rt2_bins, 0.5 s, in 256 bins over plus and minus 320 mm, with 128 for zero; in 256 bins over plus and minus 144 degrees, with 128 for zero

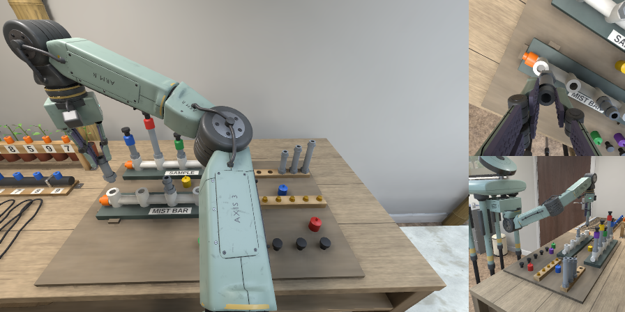R 641 341 208, 0 -1 -100, 51 -86 1, 18. Base. Head 0 35. Camera 244 1 489, 82 0 -58, 0 -100 0

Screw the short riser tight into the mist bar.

0 127 131 118 128 128 128 223 128 128 128 128 128
